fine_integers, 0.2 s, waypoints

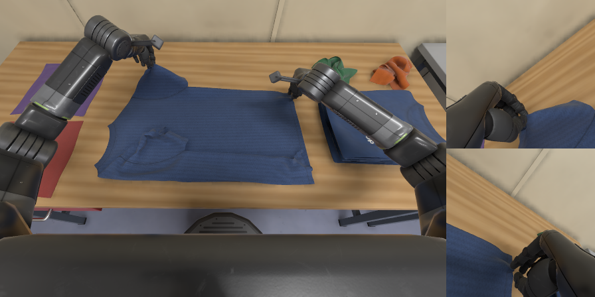R 560 -245 870, 16 -4 -99, 96 -23 17, 1, tips 11 35 120, 24 51 126, 4 52 126, -12 51 122, -28 53 109. L 635 249 931, 17 1 -99, -99 0 -17, 0, tips 16 -49 121, 21 -57 126, 4 -50 123, -12 -48 122, -28 -51 109. Base. Head 0 60. Camera 75 0 1374, 47 0 -89, 0 -100 0
56049,-24546,86969,23636,18564,1585,149,1148,3502,11997,2401,5099,12591,385,5202,12564,-1226,5091,12203,-2767,5272,10918,63543,24885,93111,-21325,21272,-1744,0,1618,-4902,12063,2054,-5739,12601,390,-4984,12314,-1216,-4834,12197,-2805,-5105,10920,0,0,0,9,10515

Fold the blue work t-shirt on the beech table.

55176,-24548,87366,23214,18734,1817,481,1248,3202,12197,2401,5299,12691,389,5070,12573,-1225,5098,12203,-2763,5323,10922,60674,24874,94601,-21235,21165,-2100,0,2031,-7779,10218,1955,-3155,11379,519,-4402,12002,-1217,-4828,12197,-2797,-5102,10920,-20,11,1,8,10510
